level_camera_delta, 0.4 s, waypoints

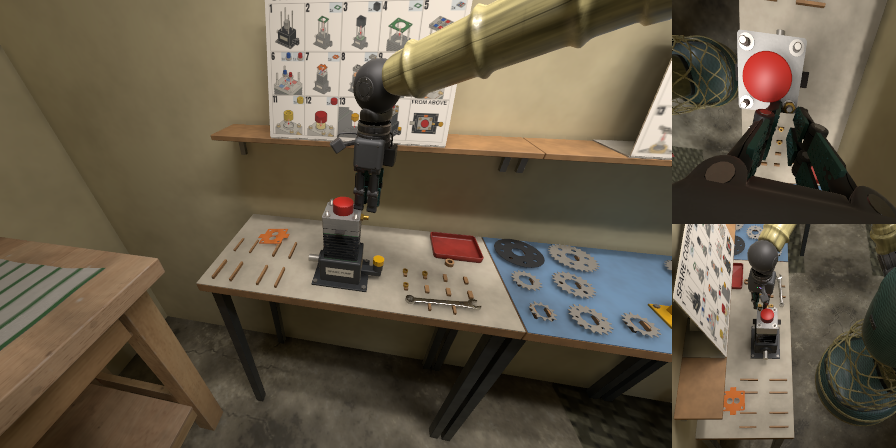R 72 289 510, -1 100 0, 35 0 94, 19. Camera 509, 0 57 82, 100 0 0

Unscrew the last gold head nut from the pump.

R502500506500468500481
